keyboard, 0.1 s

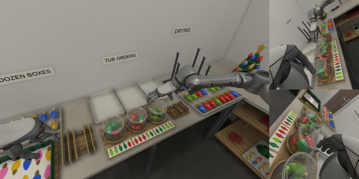R 170 533 552, -4 98 18, -98 -1 -20, 104, tips 7 -25 126, 25 128 125, 6 128 126, -12 128 122. L -260 374 184, 12 99 13, -65 17 -74, 28, tips 14 -21 134, 17 -81 136, 7 -47 80, -11 -44 71. Base. Camera 685, 1 62 78, 100 -2 0

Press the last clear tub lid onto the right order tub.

R> d21 r13 s7 x1
